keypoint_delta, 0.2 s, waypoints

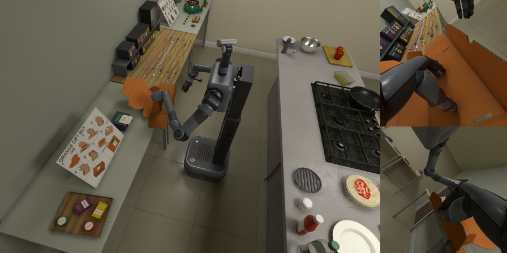R 49 1258 1404, -44 65 -62, -8 -72 -69, 0, tips 16 42 123, 24 51 125, 6 50 124, -13 52 121. L -152 1283 1240, -1 100 0, -2 0 -100, 81, tips 18 2 124, 28 -96 125, 6 -94 124, -17 -97 121. Base. Camera 2161, 6 78 62, 100 -7 0

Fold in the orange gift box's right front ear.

R513500485491500508489500509t501504499i500496499m500499500r500500500 L498507503494500494511501502t499499500i500501500m500497501r500500500 B500500500
